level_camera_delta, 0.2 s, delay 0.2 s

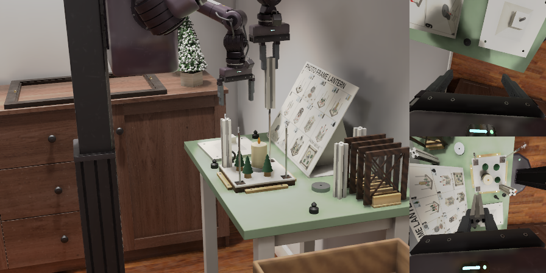R 179 357 1752, 0 100 1, -97 1 -24, 25. L 93 546 2089, 0 100 0, -90 0 -43, 110. Base. Camera 682, -1 31 95, 100 4 0

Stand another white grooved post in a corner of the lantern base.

R500508499500500500475 L500500500 B500500500
